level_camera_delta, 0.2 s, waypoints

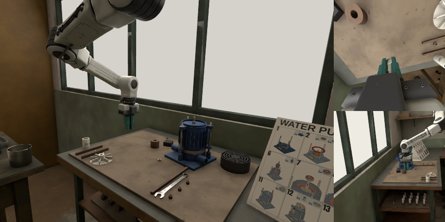R -186 279 934, 0 100 0, -70 0 -72, 13. Base. Camera 378, 1 20 98, 100 -4 0

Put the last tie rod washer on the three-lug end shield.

R548474487500504499487 B500500500
